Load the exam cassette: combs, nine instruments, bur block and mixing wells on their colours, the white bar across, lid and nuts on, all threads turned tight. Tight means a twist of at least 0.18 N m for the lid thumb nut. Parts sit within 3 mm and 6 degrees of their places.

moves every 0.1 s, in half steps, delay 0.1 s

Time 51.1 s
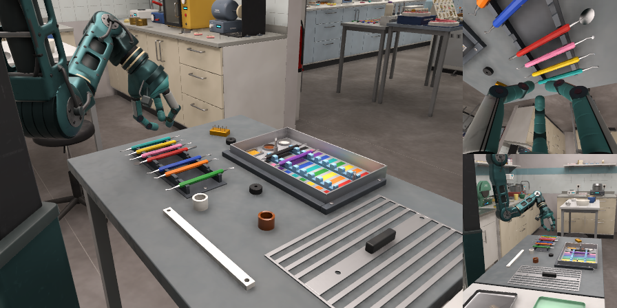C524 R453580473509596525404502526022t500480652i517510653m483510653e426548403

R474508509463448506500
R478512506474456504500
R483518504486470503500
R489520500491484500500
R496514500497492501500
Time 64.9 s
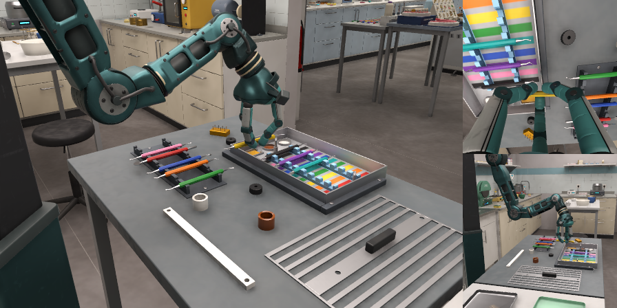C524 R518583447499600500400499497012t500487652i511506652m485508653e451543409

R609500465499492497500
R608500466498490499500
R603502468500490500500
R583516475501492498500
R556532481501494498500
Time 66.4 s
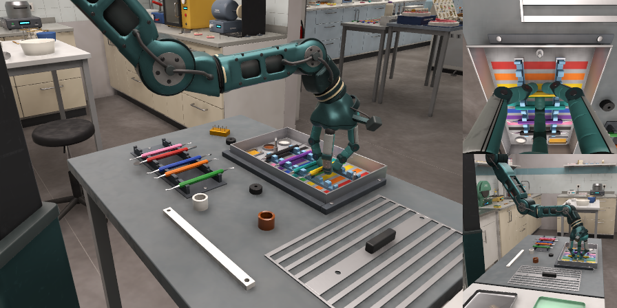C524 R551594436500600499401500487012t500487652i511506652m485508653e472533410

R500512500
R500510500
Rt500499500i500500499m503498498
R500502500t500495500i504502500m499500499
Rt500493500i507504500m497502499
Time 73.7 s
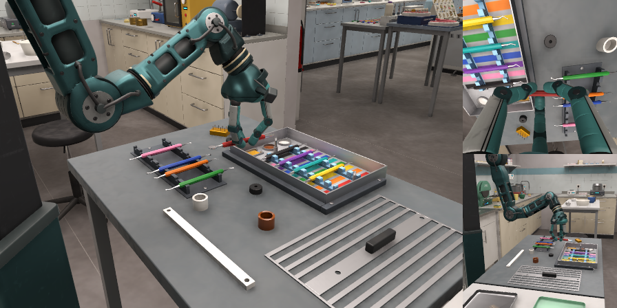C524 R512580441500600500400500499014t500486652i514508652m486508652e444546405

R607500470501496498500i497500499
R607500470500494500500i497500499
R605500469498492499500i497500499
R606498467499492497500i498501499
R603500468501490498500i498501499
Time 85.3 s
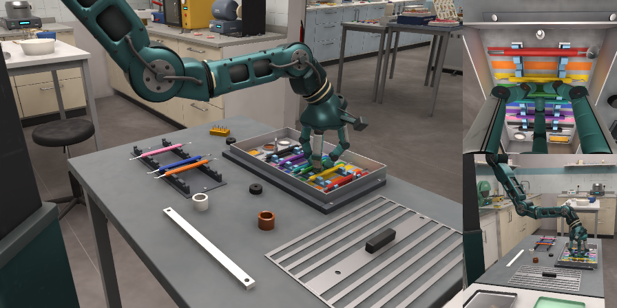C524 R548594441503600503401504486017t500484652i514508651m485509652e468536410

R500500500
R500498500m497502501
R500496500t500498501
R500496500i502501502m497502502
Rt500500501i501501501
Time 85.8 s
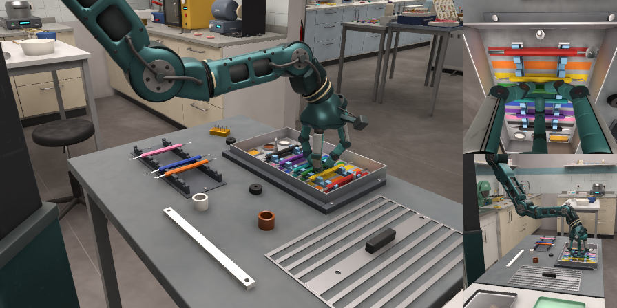C524 R548594441503600503401503486021t500482652i516509652m482510652e468536410

R500498500i499499500
hold
hold
R500488500t500500499
R497474501
R485456500t500499500m501499500
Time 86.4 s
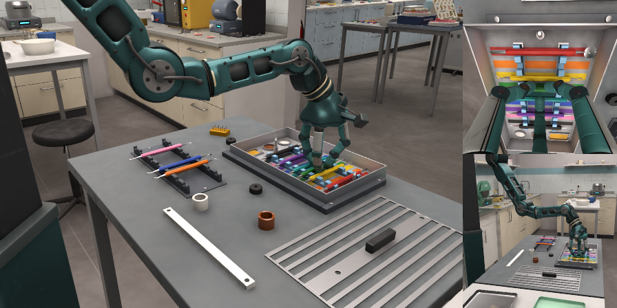C524 R547591441503600503401504486021t500483652i515509652m481511653e468536410

R466448498500502500500i501500500m502499499
R436460496499504502500t500498500
R408482495499506502500t500499500
R393496495499506502500i501501501
R389502495498506504500
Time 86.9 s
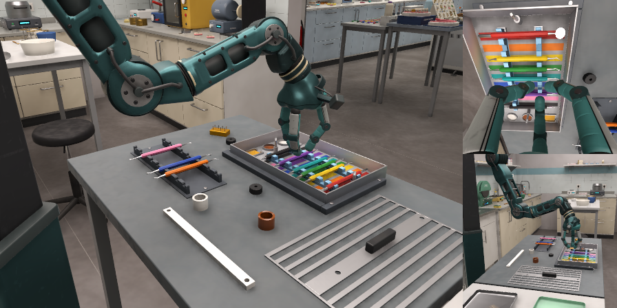C524 R530583440503600502401503490022t500481652i516509652m483510652e454543407

R391502496
R391504496497504503500
R392504497
R392502497498500504500
R391502496
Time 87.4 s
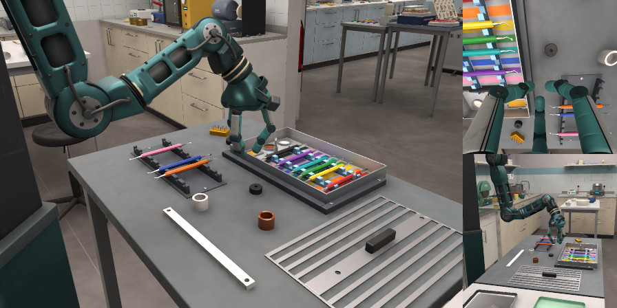C524 R501583439502600501400502492022t500481652i517510653m483510652e434548399

R391502496499496502500
R399502496499494502500
R410502496498492504500
R435502498498494504500
R461502498499496502500
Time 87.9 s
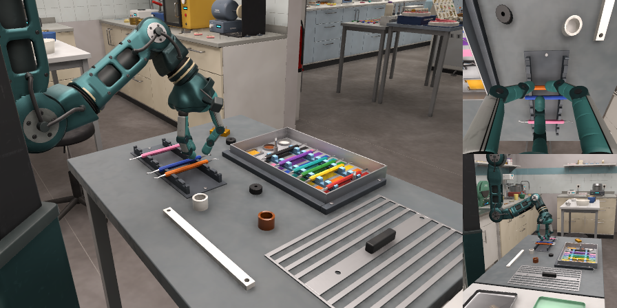C524 R477584438501600500401501488022t500481652i517510653m483510652e422549387

R483500499
R494500499499498502500
hold
hold
R500512504502500501500
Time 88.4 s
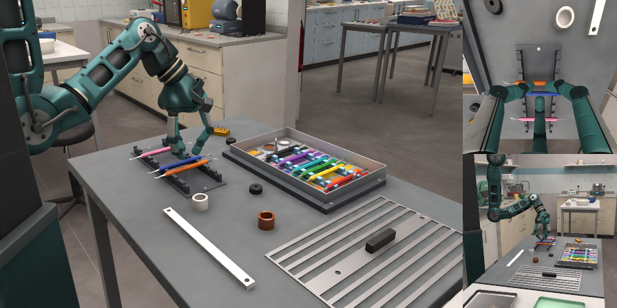C524 R475584438500600499401500486022t500481652i517510653m483510652e421549386

R499524506
R498532504
R499534502
R500532500
R500526500
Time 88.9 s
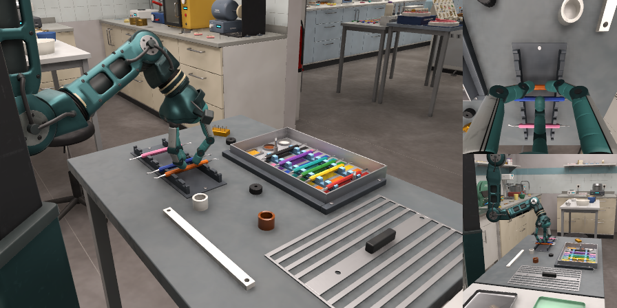C524 R475591439500600500401500486022t500481652i517510653m483510652e420549384

R500518500
R500512500
R500508500
Rm500500501
hold
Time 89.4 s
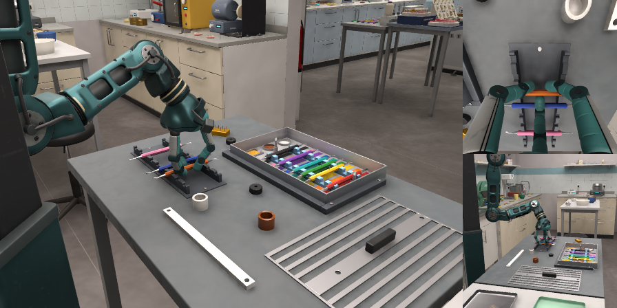C524 R475594439500600500401500486021t500481652i517510653m485509652e420548384

Rt500502500i497498499m500500501
Rt500505500i495497500m503498501
hold
Rt500505500i496498500m499501500
Rt500502499i497498498m503498498
hold
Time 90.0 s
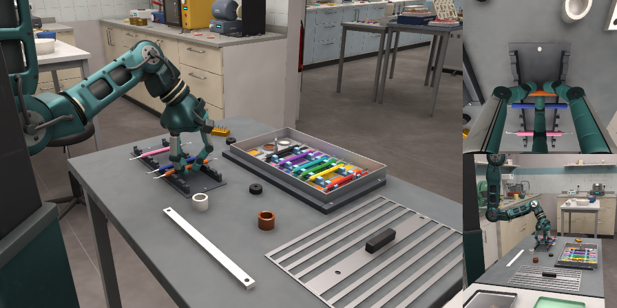C524 R475594439500600500401500486014t500485653i513507653m486508652e420548384

Rt500503499i496498498m506497499
Rt500503499
Rm505497498
hold
hold
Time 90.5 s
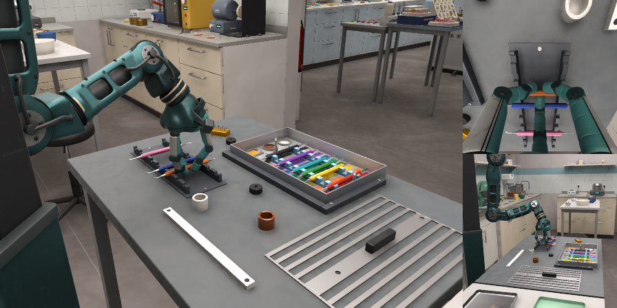C524 R475594439500600500401500486013t500486652i512507652m486508653e420548384

R500488500i496498498
R500472500
R504450500
R513436499500502500500
R543442497500506500500
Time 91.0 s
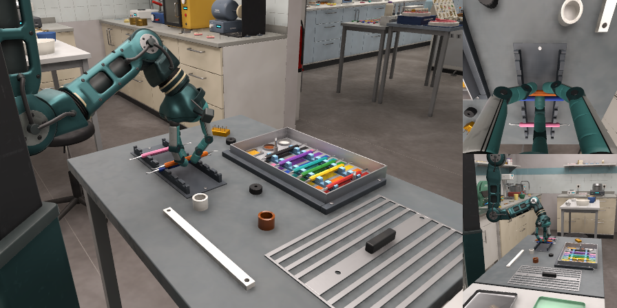C524 R476585439500600501401500487013t500486652i512507652m486508653e421549386

R574460495500508500500
R596482494500508500500
R608494492498508499500
R613500490498506499500
R613498490
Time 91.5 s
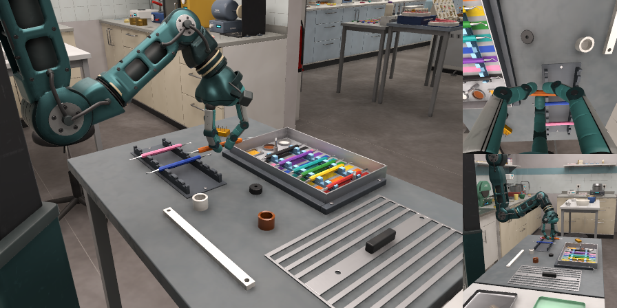C524 R500580437500600500400500494013t500486652i512507652m486508653e434548399

R611498490
R611500491
R611500491501498498500
R611500491501496498500
R611500491501494498500
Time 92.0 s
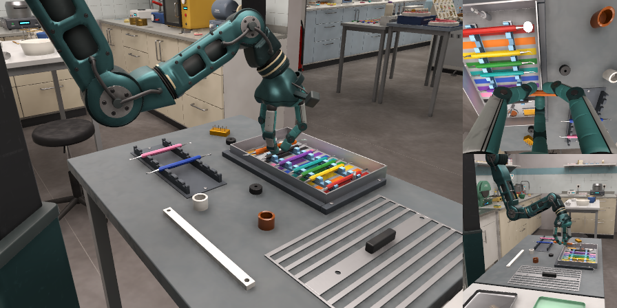C524 R529580434499600500400499492013t500486652i512507652m486508653e455543406

R611500491501494498500
R604506493499494497500
R590514493499494497500
R561532496
R533544499501496498500
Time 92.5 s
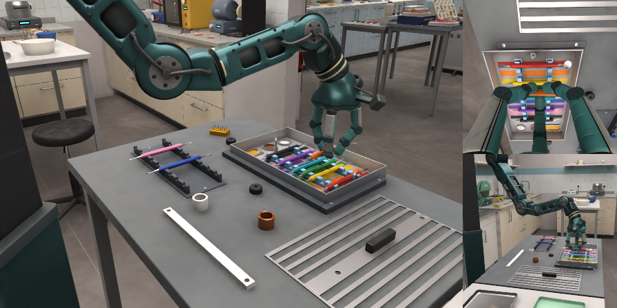C524 R553583432499600500401499487013t500486652i512507652m486508653e474532408

R511546500
R502536501
R497520501
hold
hold
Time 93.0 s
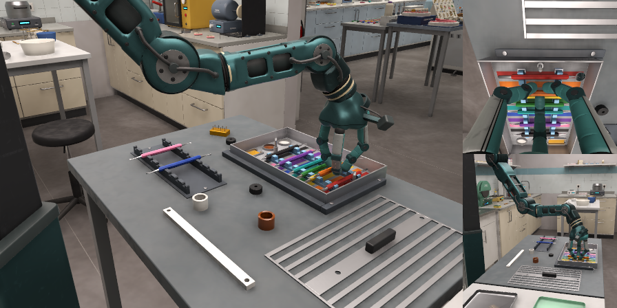C524 R555591432500600500401500486013t500486652i512507652m486508653e475532408

hold
R500508500
R500514500
R500516500
R500512500
R500508500
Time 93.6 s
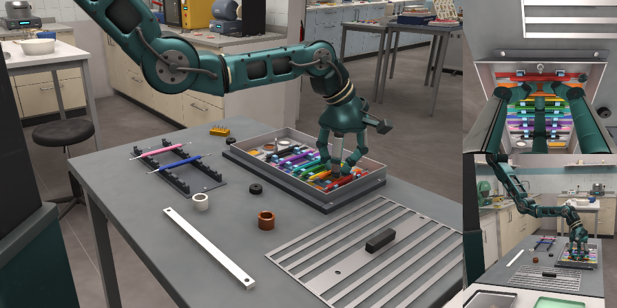C524 R555594432500600500401500486013t500486652i512507652m486508653e475532408

R500506500m505497498
Rt500501499i498499499m503498498
Rt500497500i502501500m500500499
Rt500495500i504503500m497501499
Ri505503500m497502500
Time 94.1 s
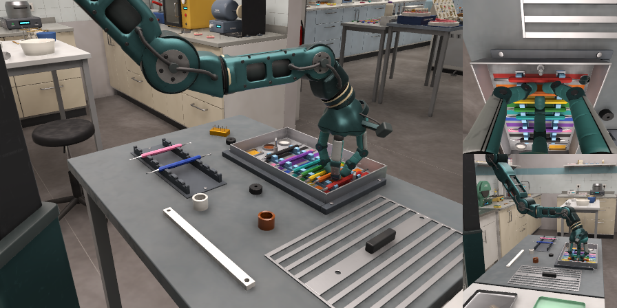C524 R555594432500600500401500486014t500485652i512507652m486508652e475532408

Rt500495501i505503501
Rt500495501i505503501m497502501
R501500498
R501498498t500495502i504502502m496502502
R501496498i504502502
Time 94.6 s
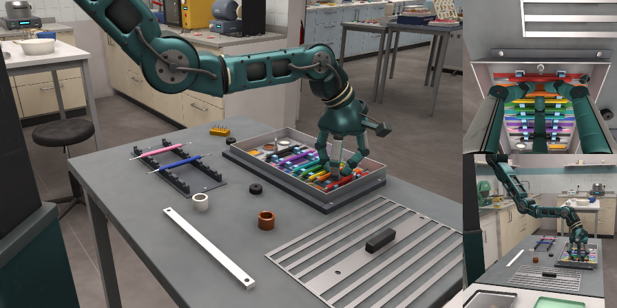C524 R555594432500600500401500486020t500481652i516509652m485509652e475532408

R501496498t500498501i502501501m498501501
Rt500502499i497498499m503498499
Rt500503499
Ri496498498
Rt500499501i501500501m498501501
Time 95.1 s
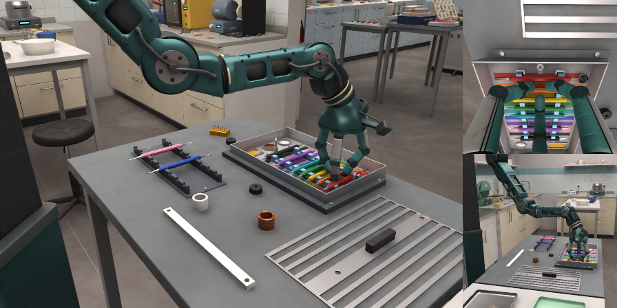C524 R555594431500600500401500486018t500482652i516509652m486508652e475532408

R500498500i502501501
R500488500
R500474500t500498501
R495454502t500499500
R486442503500502500500
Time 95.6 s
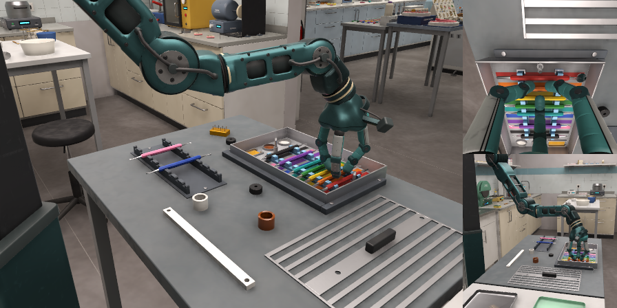C524 R555590431500600500401500486021t500481653i517510653m484509653e474532408

R460446507500504500500
R431464509499506502500
R407482512499508502500
R397494516500508500500
R394500517500508500500
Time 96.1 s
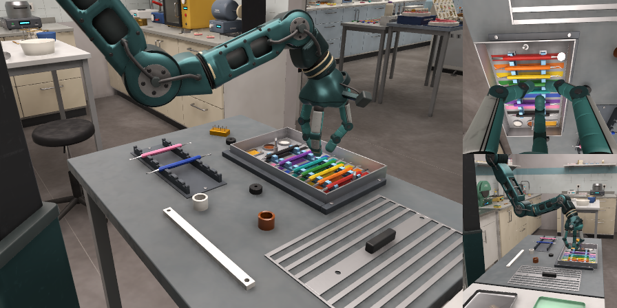C524 R539580434501600500400501491022t500480652i517510653m484509653e460540407

R393502515501506503500
R393502515501504503500
R395502515499504502500
R395502515
R395500515
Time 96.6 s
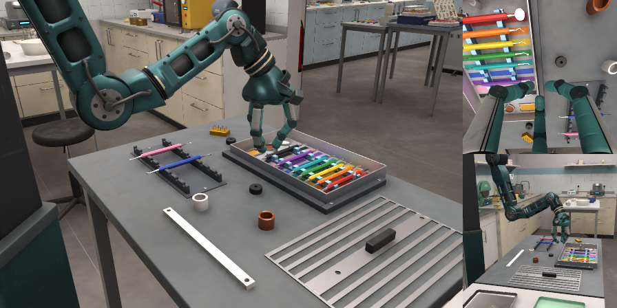C524 R512580438501600500400501496022t500480652i517510653m484509653e441547403

R393500515499498502500
R393502515499496502500
R395502515501494503500
R397502516501490503500
R407506514499490502500
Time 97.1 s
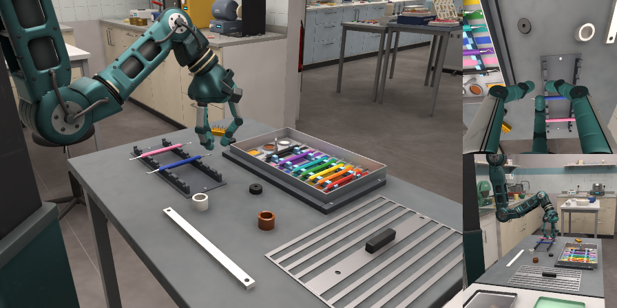C524 R484580442501600500400501493022t500480652i517510653m484509653e427549394

R424510510499490502500
R451518507
R477522503501496503500
R493516501
hold
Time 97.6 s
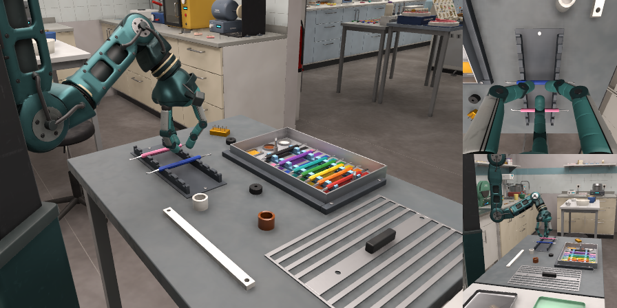C524 R470584444500600500401500486022t500480652i517510653m484509653e423549388

hold
hold
R499512502
R500524504
R500532504
R499532502
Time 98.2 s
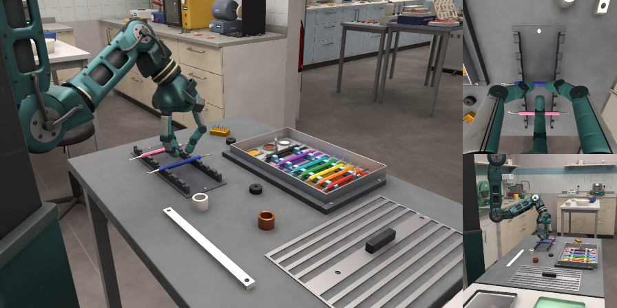C524 R470587445500600500401500486022t500480652i517510653m484509653e423549387

R500530500
R500524500
R500518500
R500512500
R500508500
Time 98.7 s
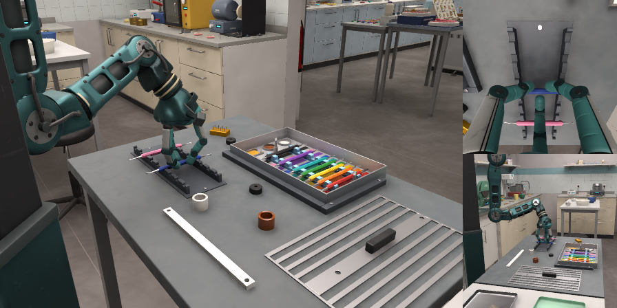C524 R470594445500600500401500486022t500480652i517510653m484509653e422549386

hold
hold
Rt500503500i497499500m503498500
Rt500505500i496497500m505497500
Rt500505500
Rt500505500i496497500m501499500
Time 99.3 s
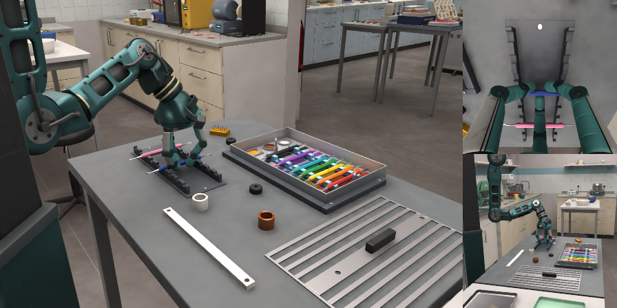C524 R470594445500600500401500486017t500483653i515508653m486508653e422549386

Rt500502499i496498498m505497497
hold
Rt500501498m505497497
hold
hold
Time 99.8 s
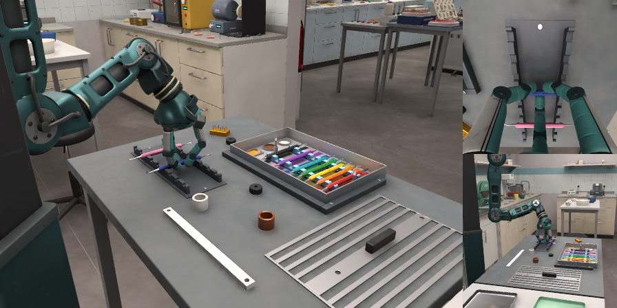C524 R470594445500600500401500486014t500485652i513507652m486508653e422549385

hold
R500488500
R503474499
R511456500498502499500
R523446501498504499500
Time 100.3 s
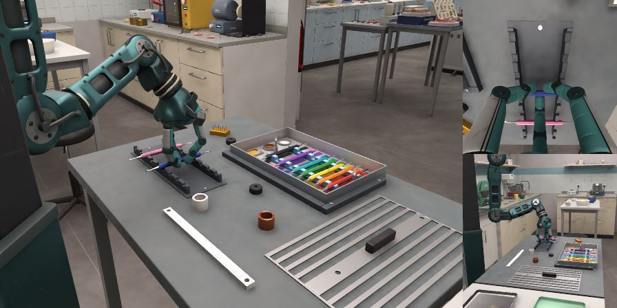C524 R470591445500600500401500486014t500485652i513507652m486508653e423549387

R552456505500506500500
R580474506500508500500
R596490509500506500500
R603498508500504500500
R605500509
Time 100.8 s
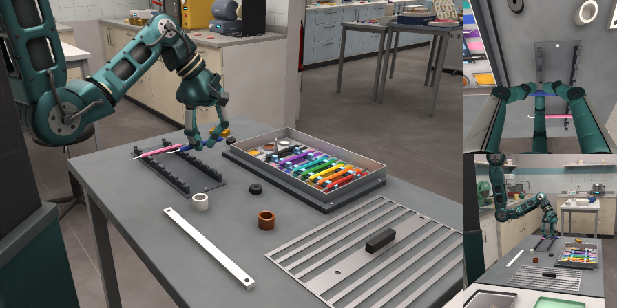C524 R488583446500600500400500492014t500485652i513507652m486508653e432548399

R605498509
R603498508
R603500508
R603500508501498498500
R605500509501496498500
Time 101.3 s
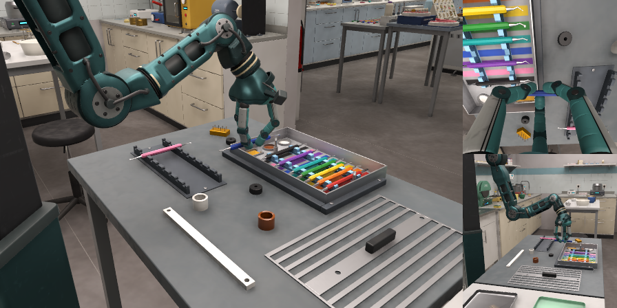C524 R515583448499600500400499492014t500485652i513507652m486508653e450544410

R602500507501494498500
R595504507501494498500
R574520506501494498500
R548532505
R521536502
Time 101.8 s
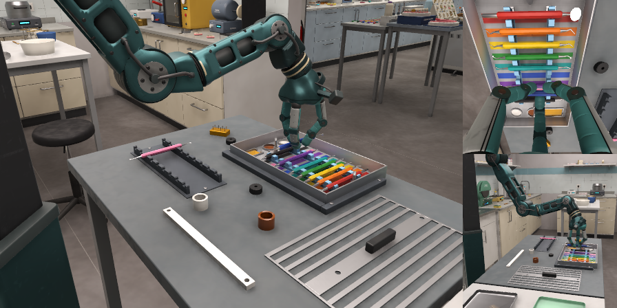C524 R539586449499600500401499487014t500485652i513507652m486508653e465536415

R506528501
R498518499
hold
hold
hold
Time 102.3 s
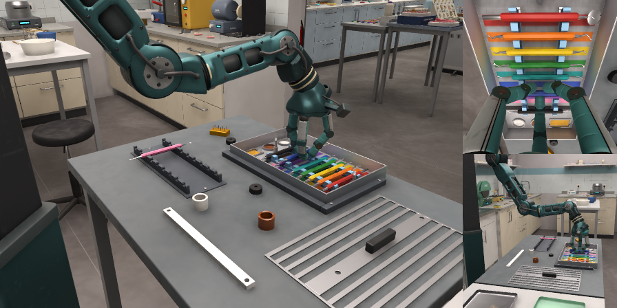C524 R541591450500600500401500487014t500485652i513507652m486508653e466536415

R500508500500498500500
R500516500
R500516500
R500512500
R500508500
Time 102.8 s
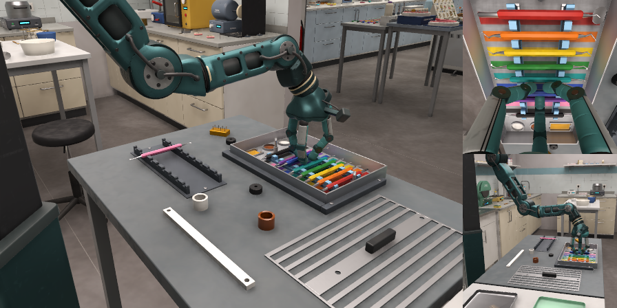C524 R541594450500600500401500486014t500485652i513507652m486508653e466536415

R500506500i498499499
R500502500t500499500i500500499m502499498
Rt500498500i502501500m499500499
Rt500496501i504502501m497502500
Ri504502501
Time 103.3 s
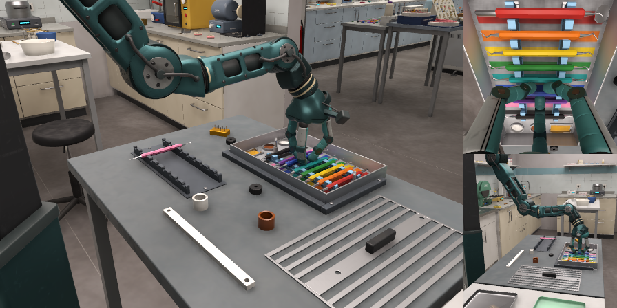C524 R541594450500600500401500486015t500484651i513508651m486508652e466536415

Rt500496501i505503501
Rt500495501m497502501
R500500500i505503501
R501498498t500495502i505503502m496502501
R501496498
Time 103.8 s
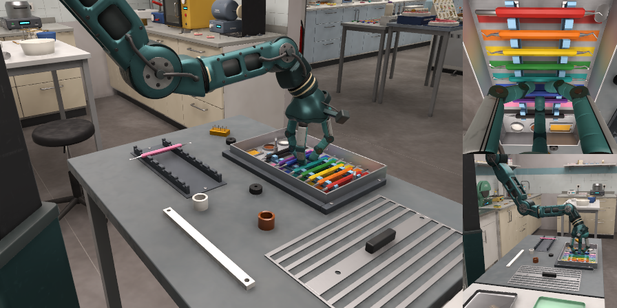C524 R540594450500600500401500486021t500481652i517510652m485509652e466536415

R501496498m496502502
hold
Ri501501501m497502501
Rt500498501
Ri500500501
R503500499m498501501
R501490498t500499501i499500500
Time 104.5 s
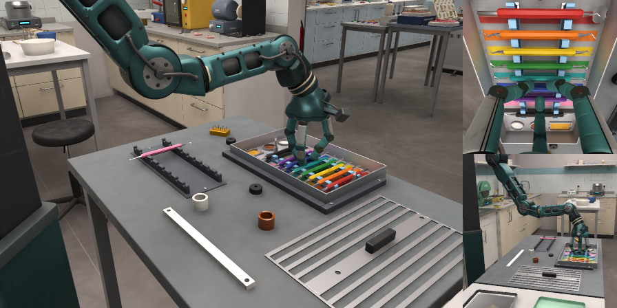C524 R540593450500600500401500486025t500480653i518511653m482510653e466536415

R498476499
R486456503t500501500i499499499m501500500
R467446505500502500500t500502499m502499499
R434460511498506499500
R407482514498508499500
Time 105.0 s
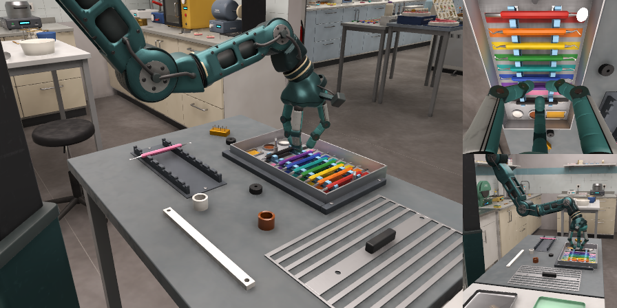C524 R531583451501600500401501489023t500480653i517510653m483510653e461538414

R391496516500510500500
R391500516499508502500
R391502514499506502500
R393504515499504502500
R391504516
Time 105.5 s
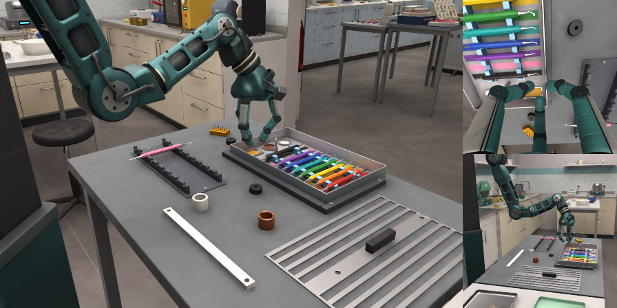C524 R506583455501600500400501494023t500481653i517510653m483510652e443545409

R391502516501502503500
R391502516501500503500
R391502516499498502500
R393502515499494502500
R393502515499492502500
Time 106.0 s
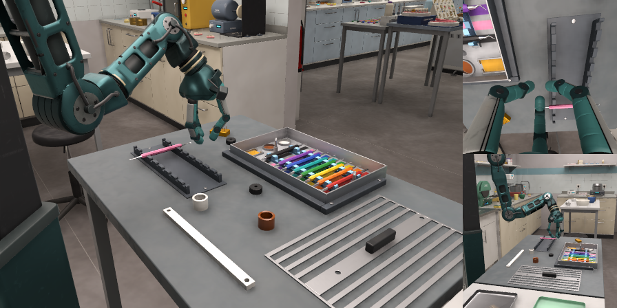C524 R477584459501600500400501493023t500481653i517510653m483510652e431548403

R400502513499492502500
R411502514501492503500
R434500511501492503500
R458500506
R481500503
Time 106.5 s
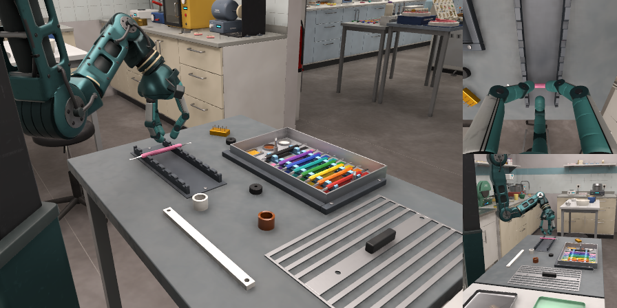C524 R457584462500600500401500487023t500481653i517510653m483510652e427549399

hold
hold
R501512503
R499524506500498500500
R498532504
